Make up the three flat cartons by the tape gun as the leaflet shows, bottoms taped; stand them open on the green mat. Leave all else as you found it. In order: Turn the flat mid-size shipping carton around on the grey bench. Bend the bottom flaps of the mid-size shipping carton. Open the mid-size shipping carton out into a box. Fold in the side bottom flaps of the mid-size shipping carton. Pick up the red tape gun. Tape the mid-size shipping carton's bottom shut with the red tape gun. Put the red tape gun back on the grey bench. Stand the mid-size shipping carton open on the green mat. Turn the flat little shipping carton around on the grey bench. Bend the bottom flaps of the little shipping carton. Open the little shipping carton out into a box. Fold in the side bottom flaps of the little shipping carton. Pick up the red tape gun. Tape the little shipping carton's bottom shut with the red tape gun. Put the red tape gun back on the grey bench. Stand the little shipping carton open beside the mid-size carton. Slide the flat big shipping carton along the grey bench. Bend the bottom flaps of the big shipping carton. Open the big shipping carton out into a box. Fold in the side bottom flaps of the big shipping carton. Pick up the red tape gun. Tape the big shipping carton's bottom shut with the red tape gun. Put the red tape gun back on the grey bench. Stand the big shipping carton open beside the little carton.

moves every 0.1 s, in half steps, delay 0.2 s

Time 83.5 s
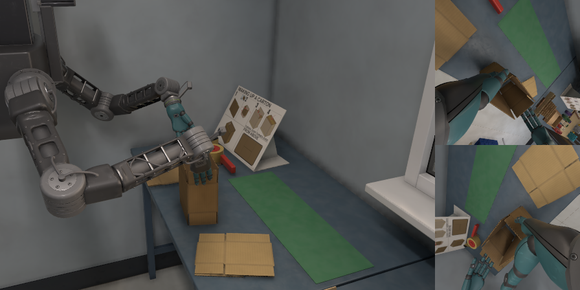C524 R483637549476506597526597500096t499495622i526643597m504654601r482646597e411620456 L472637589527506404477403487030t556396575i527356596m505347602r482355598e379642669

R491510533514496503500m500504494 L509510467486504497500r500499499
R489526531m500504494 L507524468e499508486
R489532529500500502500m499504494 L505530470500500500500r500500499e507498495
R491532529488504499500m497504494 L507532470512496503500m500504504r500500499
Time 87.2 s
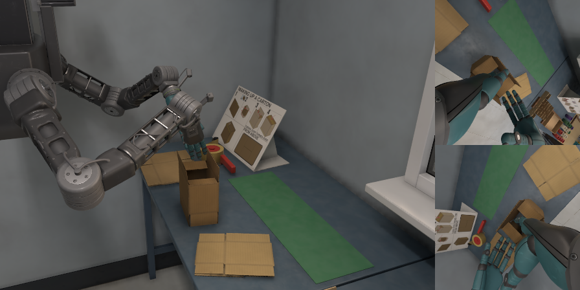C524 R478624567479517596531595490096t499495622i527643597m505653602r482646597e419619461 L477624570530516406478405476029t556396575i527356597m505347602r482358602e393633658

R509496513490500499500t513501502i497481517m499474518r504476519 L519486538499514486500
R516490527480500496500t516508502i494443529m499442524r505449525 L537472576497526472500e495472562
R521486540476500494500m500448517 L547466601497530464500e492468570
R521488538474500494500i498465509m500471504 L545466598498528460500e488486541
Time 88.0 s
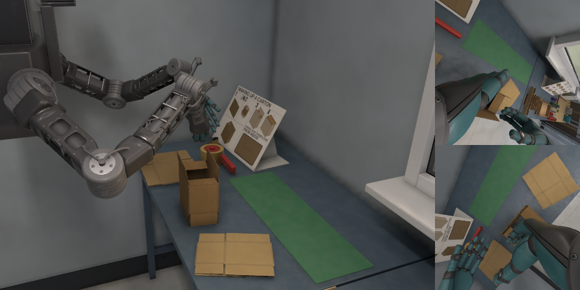C524 R482622575480537591535589472069t515505626i521584625m504593625r487593621e431617473 L487616592510508401445418488029t556396575i527356597m505347602r482358602e391629670

R513492533477500488500t500509500i500498500m500495500r500495500 L514508566500514450500
R511492533479500486500t500510500m500495500r500496500 L505518557500510450500
R509494533481498482500i500495500m500498500 L494534548500506450500
R505496533482498480500t500503500i500499500m500498500 L485544539503502448500
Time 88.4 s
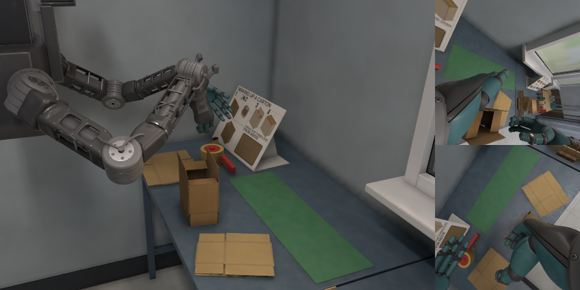C524 R486620583483553583541580457053t515510624i521577625m504579625r487579621e440614485 L491615608498506400418443498030t556396575i527356597m505347602r482358602e388631672

R503500530482498476500t500507499i500496499m500497499 L474560526505498448500
R502502528482498474500t500501500i500503500m500499500 L462570517504494450500
R498504526484498474500t500499500i500503500 L453580506506490452500
R498506524484496475500 L448584499508488457500
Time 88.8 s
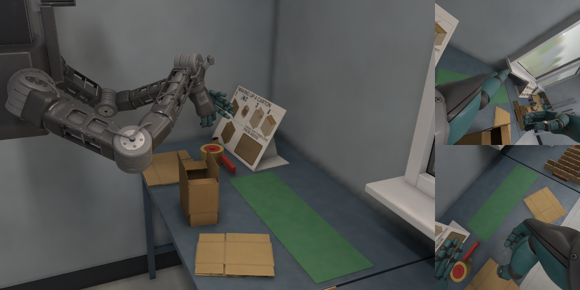C524 R488620589491566575552567447042t515518624i521574625m504576625r487577621e444610493 L489624617499510400403477499030t556396575i527356597m505347602r482358602e379641671

R496510522486496475500 L445586491509486463500
R496510520486496475500 L441588487511484469500
R496512518486496477500 L437588482512484475500
R494514518486494477500 L437586480516484479500
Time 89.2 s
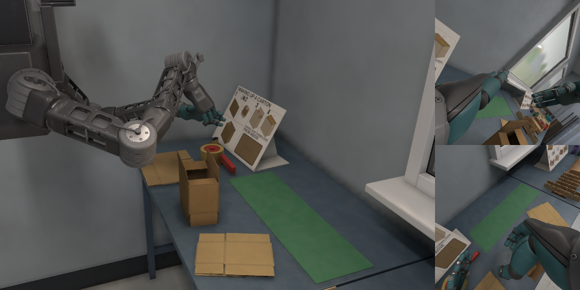C524 R488622594502575566565550442044t515518624i521576625m504576625r487577621e446609497 L478642617511515402401509490030t556396575i527356597m505347602r482358602e361655665

R497518516486492479500e505490510 L437582480518484481500
R497520514486492481500 L436582478522484484500
R499522512483490482500 L432580478525484490500
R499526514481486482500 L430576480529484495500
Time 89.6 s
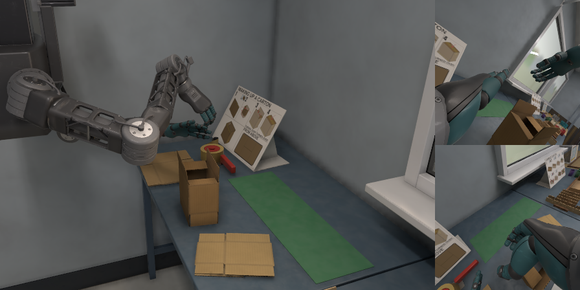C524 R487625598512580559574532441044t515517624i521576625m504576625r487577621e447608500 L465660614526523406406527480030t556396575i527356597m505347602r482358602e341663656

R501528516477482484500 L431572482536486499500
R503530514475480488500 L433566482542488506500
R505532512477478490500 L439552487543492510500
R507534511476478494500 L447540491543494512500
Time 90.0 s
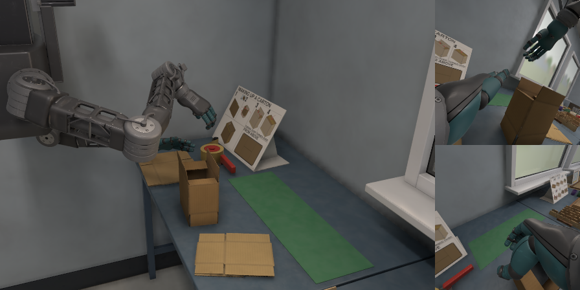C524 R487630600518586549583514446044t515517624i521576625m504576625r487577621e448607503 L451677610538541417410536477030t556396575i527356597m505347602r482358602e322664651

R507534511476476498500 L454530496545498516500
R509532511476474500500 L458524500546500522500e470498453
R511532509476472500500 L463516507548504524500e486498477
R511532509476472502500 L467508509548506524500e502500500
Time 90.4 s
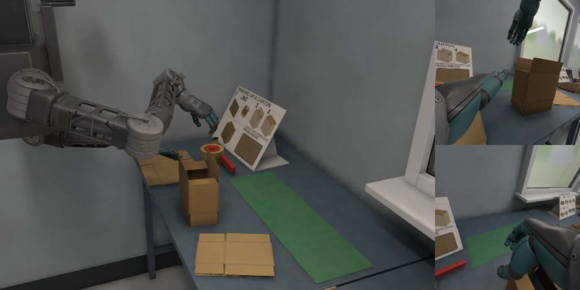C524 R488638602515592535591501459044t515517624i521576625m504576625r487577621e449607506 L439688608536568436408535484029t556396575i527356597m505347602r482358602e310663646

R511534509476472504500 L473502512546508526500e518504522
R511534509478472504500 L477500512544510528500e532506525
R513530509480470504500 L479496514542514528500e543508518
R513530507480470504500 L481494512542516528500
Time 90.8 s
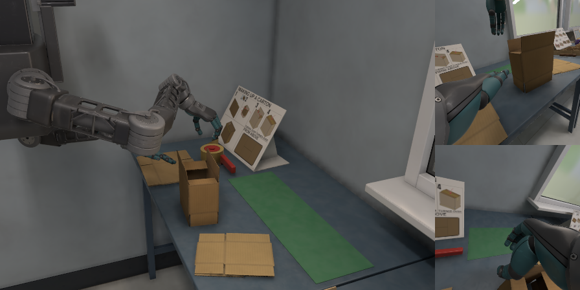C524 R490645604508598520598497480044t515517624i521576625m504576625r487577621e449605508 L431691611520590462402520497030t556396575i527356597m505347602r482358602e309663645

R513532507480470504500 L481492512540518530500
R511532509482470504500e503492514 L483492515538518529500
R507520507488480503500 L487494511526512520500
R504508502
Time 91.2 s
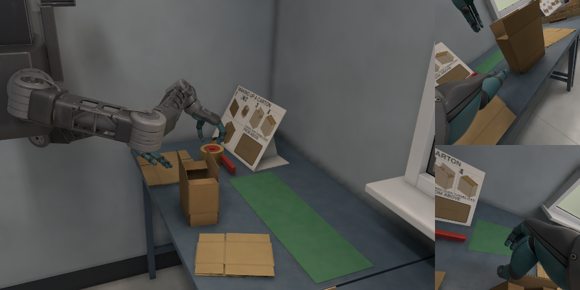C524 R493652605502600506600498502044t515517624i521576625m504576625r487577621e450604511 L426690615498599490401499511030t556396575i527356597m505347602r482358602e319665648

L498500500
R498500500500500500500 L500500500
hold
B507501508
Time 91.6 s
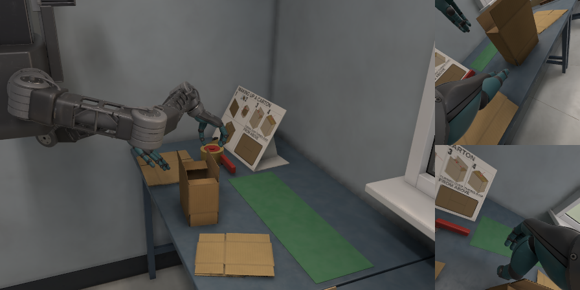C524 R494655606500600500599500511044t515517624i521576625m504576625r487577621e450603513 L424689617488599502402488515030t556396575i527356597m505347602r482358602e325665650

B520501523
R504498504 B536501540
L509496505500500500500 B548501553
B554500559
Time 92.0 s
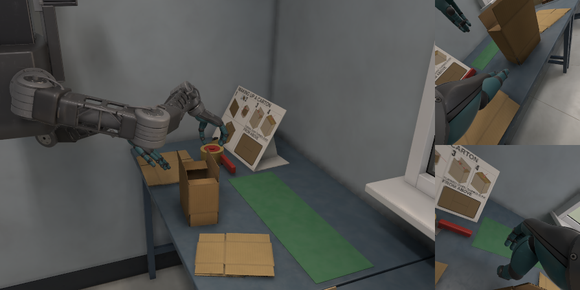C524 R495655611500600500599500514044t515517624i521576625m504576625r487577621e455603517 L425690620488599501401488512030t556396575i527356597m505347602r482358602e326665650

B553497558
B545495550
B532496536
B515498518
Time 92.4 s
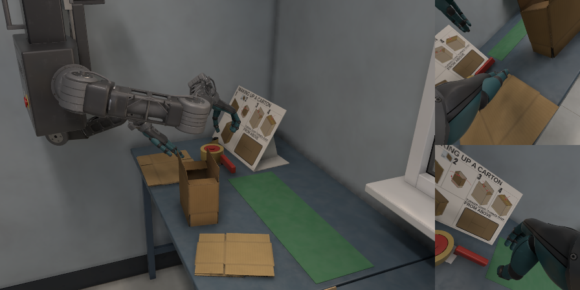C524 R508655644500600500595500530044t515517624i521576625m504576625r487577621e483603544 L437689641488599499401488496030t556396575i527356597m505347602r482358602e334665654

hold
hold
hold
hold
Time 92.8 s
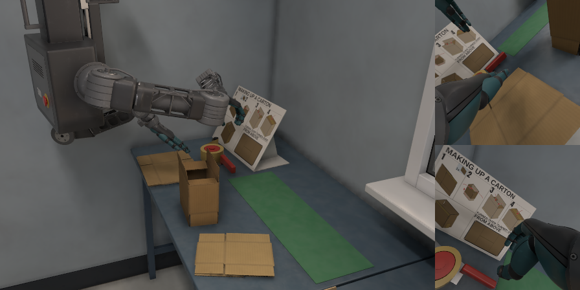C524 R512655657500600500593500536044t515517624i521576625m504576625r487577621e493603555 L442689649488599498401488489030t556396575i527356597m505347602r482358602e337665655

hold
hold
hold
hold
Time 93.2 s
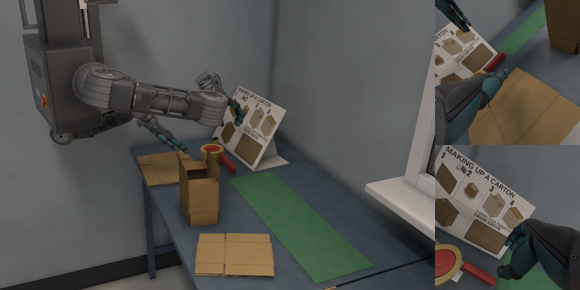C524 R511655656500600500593500536044t515517624i521576625m504576625r487577621e493603554 L441689648488599499401488489030t556396575i527356597m505347602r482358602e337665655

R499542502
R499586502
R495610502500498500500
R497606503e484542509
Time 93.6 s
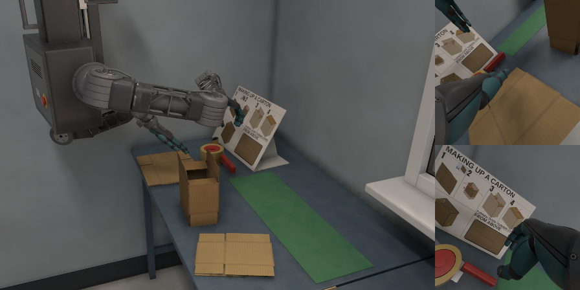C524 R511658656500600500593500536044t515517624i521577625m504576625r487577621e493605555 L441689648488599499401488489030t556396575i527356597m505347602r482358602e337665655

R499604504e483538513
R499602504e481538512
R497596501500498500500e480538514
R497586501e480534514
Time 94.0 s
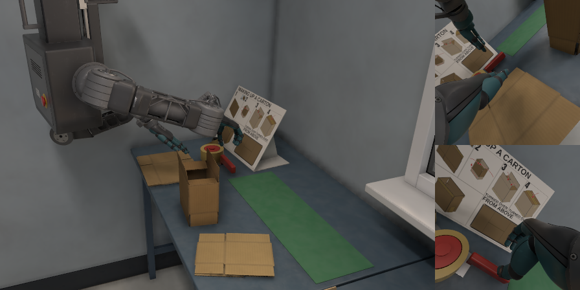C524 R511680657500600500593500537044t515517624i521577625m504576625r487577621e489614557 L441689648488599499401488489030t556396575i527356597m505347602r482358602e337665655

R500568500e483526513
R501550503
R502542501
R500540500
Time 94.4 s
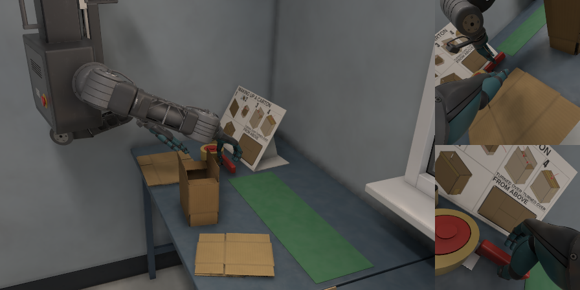C524 R510699657500600500593500538044t515517624i521577625m504576625r487577621e485621560 L441689648488599499401488489030t556396575i527356597m505347602r482358602e337665655

R499526497
R500508500
hold
hold
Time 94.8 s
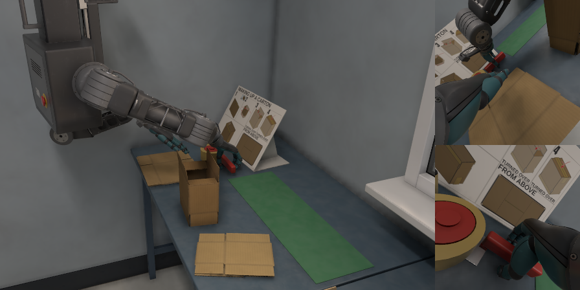C524 R510707657500600500593500538044t515517624i521577625m504576625r487577621e482625562 L441689648488599499401488489030t556396575i527356597m505347602r482358602e337665655

hold
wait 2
R498498499
hold
hold
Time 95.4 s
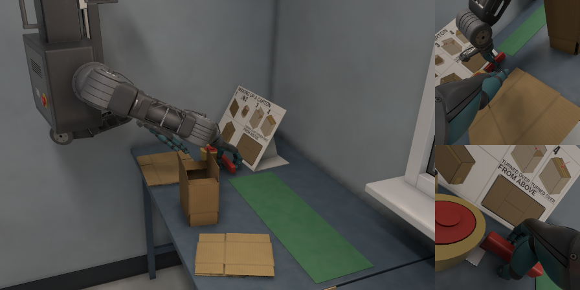C524 R510706657500600500593500538044t515517624i521577625m504576625r487577621e482625562 L441689648488599499401488489030t556396575i527356597m505347602r482358602e337665655

hold
R500504500t500505500i500496500m500495500r500495500
R500506500
R500506500i500496500m500495500r500495500
Rt500504500i500496500m500495500r500495500
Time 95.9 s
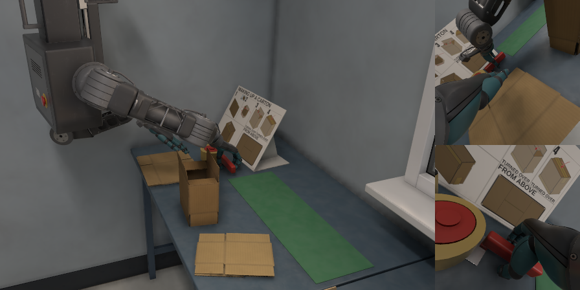C524 R510707657500600500593500538039t515519624i521574625m504573625r487574622e482625562 L441689648488599499401488489030t556396575i527356597m505347602r482358602e337665655

Ri500496500m500495500r500495500
Rt500505500i500496500m500495500r500495500
Rt501506500i500496500m500495500r500495500
R501504498i500496500m500495500r500495500
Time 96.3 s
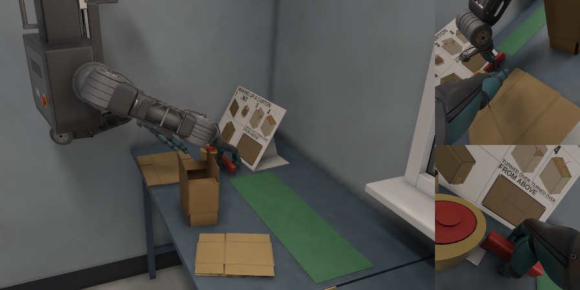C524 R510707657500600500593500538033t514520624i521569625m504567625r487568621e482625562 L441689648488599499401488489030t556396575i527356597m505347602r482358602e337664655

Rt501507500i500496500m500495500r500495500
Rt500507500i500496500m500495500r500495500
Rt500507500i500496500m500495500r500495500
Rt500508499i500496500m500494500r500495500
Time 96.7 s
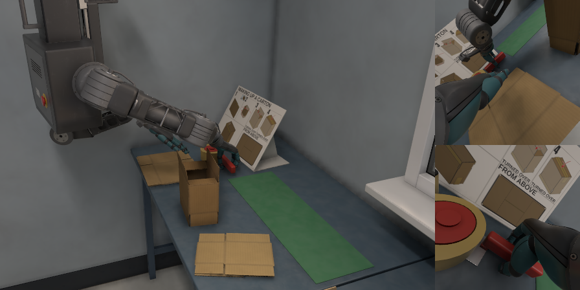C524 R510707657499600500593501538025t515523625i521564625m504561625r487562622e482625562 L441689648488599499401488489030t556396575i527356597m505347602r482358602e337665655

Rt500509499i500496500m500494500r500495500
Rt501505499i500495500m500500499r500499500
Ri500495500
Ri500495500
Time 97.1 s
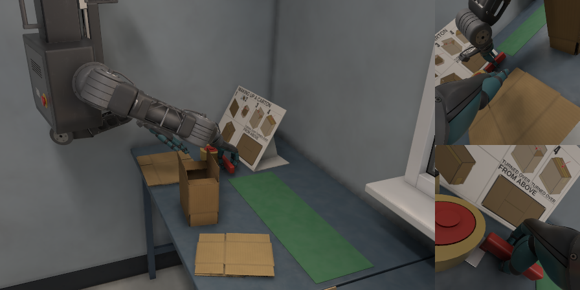C524 R510706657500600500593500538018t514525625i521559625m504556626r487557622e482625562 L441689648488599499401488489030t556396575i527356597m505347602r482358602e337665655

R498502499493496495500t501517496i500495498m500494498r500497499
R496498499486494493500t503529491i499488495m500490497r501496498
R496496501482492491500t504538484i499482491m501488495r501494498
R499492502482492491500t503535485
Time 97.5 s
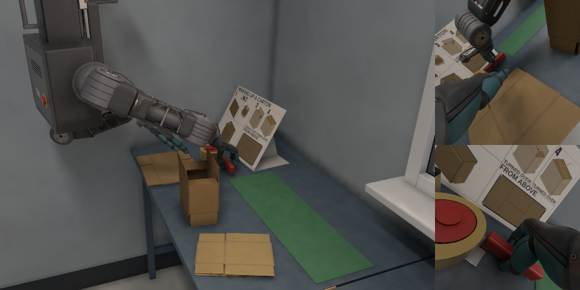C524 R510707657501600497592500540015t515527625i521557626m504557625r487557622e482625562 L441689648488599499401488489030t556396575i527356597m505347602r482358602e337665655

R499490504484492492500t501519492i498483492m500495498
R497492503486494493500t501514495i497483492
R496494501489496494500t501515494i496483492m500496499r500499500
Rt501517492i497482491m501496498
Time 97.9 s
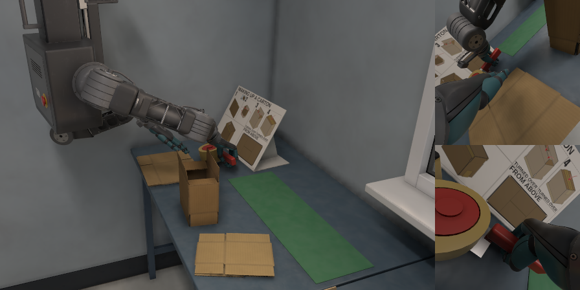C524 R509705657508599485590500544000t517544620i524552623m504547622r488552620e481623567 L441689648488599499401488489030t556396575i527356597m505347602r482358602e337665655

Rt502518492i498481491m501495498
Rr500499500
R502500501i500494497m500498497r501494496
Ri500493497m500490493r502488493
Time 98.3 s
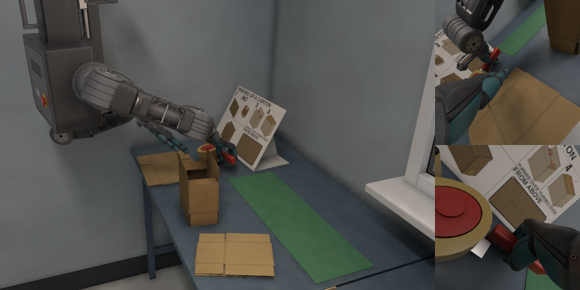C524 R509705657510598481589500545000t516543621i521552624m505546622r488551620e481623569 L441689648488599499401488489030t556396575i527356597m505347602r482358602e337665655

Ri499489495m500488492r501488493
Ri499487494m500489491r500489492
Rm500489491r499491494
Rt501518492m500489491r499493496
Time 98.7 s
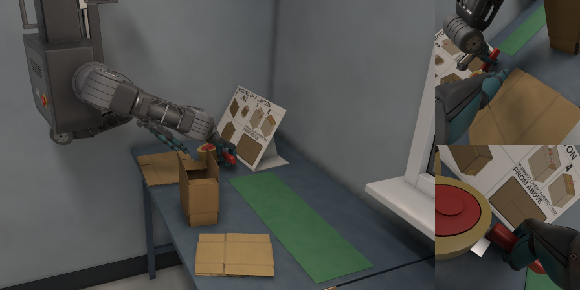C524 R509705657510598481589500546000t517544621i522553624m505541619r491544616e481623569 L441689648488599499401488489030t556396575i527356597m505347602r482358602e337665655

Rm501490490r500496498
R500500500500500500500i496488494m501490490r500497498
hold
hold
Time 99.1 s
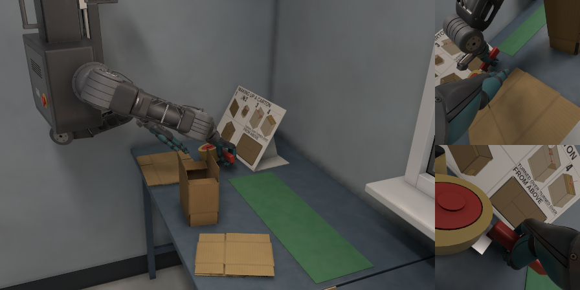C524 R509705657510598481589500546000t516546621i524552624m505534612r490539612e481623569 L441689648488599499401488489030t556396575i527356597m505347602r482358602e337665655

Rt500500499i499493496m500505500r500499497
Rt498484501i499490495m500499496r501494494
Rt497476504i499488494m500499497
Rt496474504i499487494r501496496
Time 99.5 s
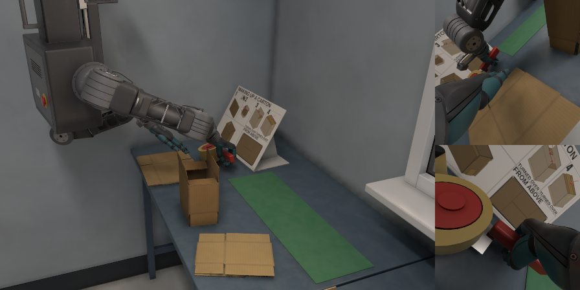C524 R509705657510598481589500546000t516545620i521553624m506534611r490537609e481623569 L441689648488599499401488489030t556396575i527356597m505347602r482358602e337665655

Rt494474502i499491495r500498497
Rt495480499i500496496r501498497
Rt498490499i500497497r501497497
Rt500499500i500497497r501497496
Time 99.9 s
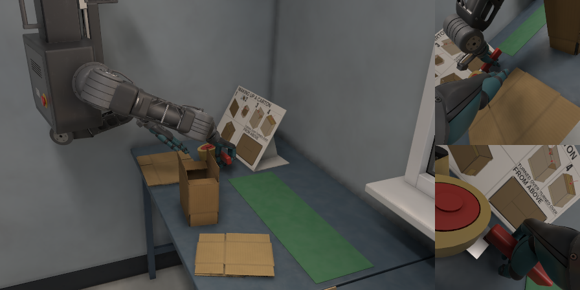C524 R509705657510598482589500546006t512515624i520540617m505532608r491532605e481623569 L441689648488599499401488489030t556396575i527356597m505347602r482358602e337665655

Rt500503500i500497496r501497496
Rt500503500r502498496
Rt500502500i499498497r502498496
Ri499498497r502498496
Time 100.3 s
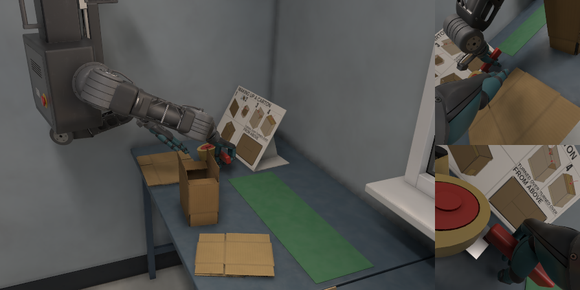C524 R509705657510598482589500546008t511511623i520535612m505532608r492530602e481623569 L441689648488599499401488489030t556396575i527356597m505347602r482358602e337665655

Ri499498497
Ri500499497r502498496
Ri501500498m500500497r498499496
Rt500499500i500499496m500494491r499497494
Rt501497501i500498496m500494491
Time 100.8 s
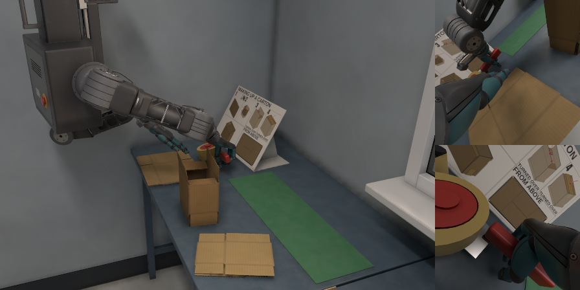C524 R509705657510598482589500546006t511512623i519533608m505532608r494529598e481623569 L441689648488599499401488489030t556396575i527356597m505347602r482358602e337665655

Ri499498496m500495492
Rt502499501i500498496m500498494
Ri500499496m500499495
Rt499506499i500499496m500498494
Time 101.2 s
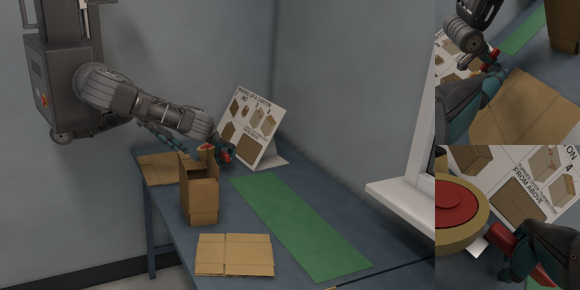C524 R509705657510598482589500546005t511509624i519531603m506527598r492528596e481623569 L441689648488599499401488489030t556396575i527356597m505347602r482358602e337665655

Rt494505497i500499496m500497492
hold
hold
Rt490506498i500501498m500504500r499503499
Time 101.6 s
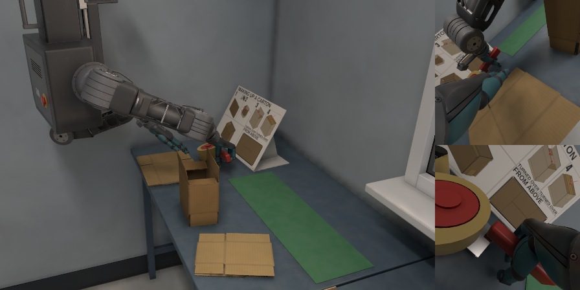C524 R509705657510598482589500546002t511512623i519530597m505527596r492528596e481623569 L441689648488599499401488489030t556396575i527356597m505347602r482358602e337665655

Rt491508497i500500496m500500495r499498494
Ri499499496
Rt497503498i499498494
Rt499503499i499498494m500499497
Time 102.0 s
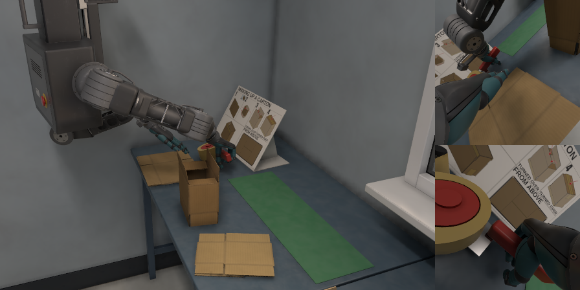C524 R509705657510598482589500546000t501517620i519530595m505530594r492529594e481623569 L441689648488599499401488489030t556396575i527356597m505347602r482358602e337665655

Rt500503499i499498494m500499497
Rt500501500i500498496m500501499r500499498
Rt501497501i500499496r500500498
Rt502496502
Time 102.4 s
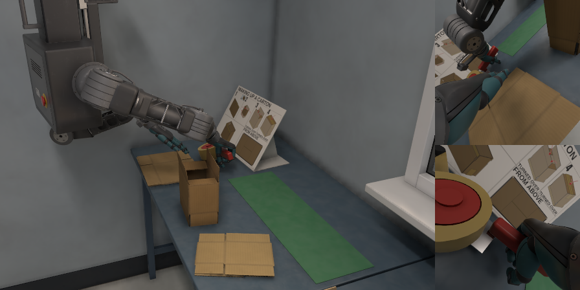C524 R509705657510598482589500546000t499521618i518529589m505528590r491525589e481623569 L441689648488599499401488489030t556396575i527356597m505347602r482358602e337665655

Rt503497502i499499497
Ri499499497
Rt501499501i500499496
Rt509500503i501502499m500502497r500502498
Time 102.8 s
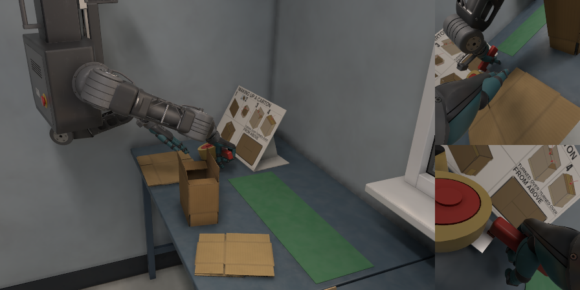C524 R509705657510598481589500546000t500518620i518528586m505529590r491525587e481623569 L441689648488599499401488489030t556396575i527356597m505347602r482358602e337665655

Rt512517501i502503500m500499493r500498493
Rt512523500i501503501m500498493r500498492
Rt511525497m500499494r500498493
Rt510528490m500500494r500505501
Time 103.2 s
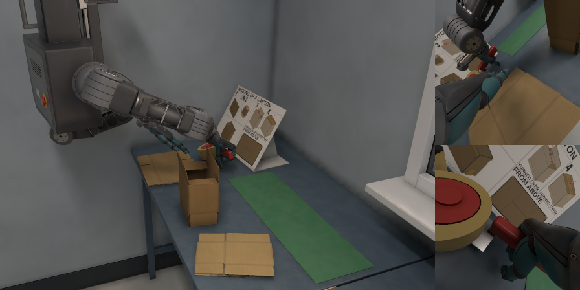C524 R509705657510598481589500546000t511526623i519530585m505529585r492525583e481623569 L441689648488599499401488489030t556396575i527356597m505347602r482358602e337665655

Rt509528488i500499495m500499493r500501495
Rt508527487i500498494m500499493r501499493
Rt507526486i500498493m500499493r501498492
Rt506525485i499497492m501500493
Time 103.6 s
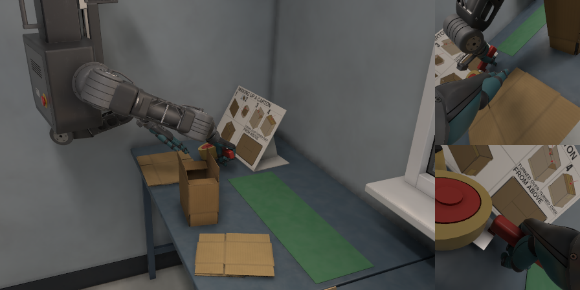C524 R509705657510598481589500546000t520543618i520535584m505532581r492527578e481623569 L441689648488599499401488489030t556396575i527356597m505347602r482358602e337665655

Rt505524485i499497492r500499497
Rt504523484i499497491m501500494
Rt505522484m500500494
Rt507522484i499497492m500500493
